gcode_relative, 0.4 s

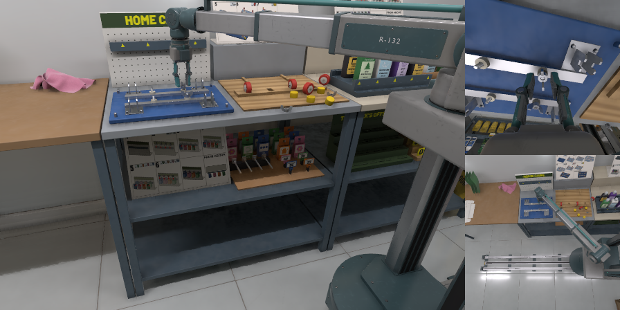R 627 -667 868, 0 0 -100, -97 -25 0, 30. Base. Camera 744 518 1202, -23 -84 -49, -97 25 1

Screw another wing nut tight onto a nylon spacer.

G91 G1 X22.7 Y6.4 Z2.8 A0.1 B0.0 C0.0 S0.8
